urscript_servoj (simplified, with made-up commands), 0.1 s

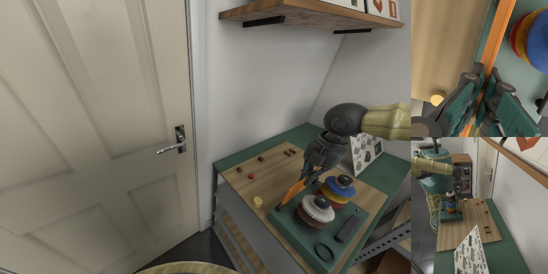R joints 134 37 58 121 -61 -71 96, 594 -86 169, 2 0 -100, -45 -89 -1, 3. Torso joints 493. Camera 125 47 561, 70 45 -56, 54 -84 0
servoj([2.3463, 0.6395, 1.0080, 2.1047, -1.0685, -1.2459, 1.6783])
rq_move(247)
set_torso([0.493])

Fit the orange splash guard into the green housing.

servoj([2.3280, 0.6390, 1.0106, 2.1047, -1.0792, -1.2481, 1.6834])
rq_move(254)
set_torso([0.494])
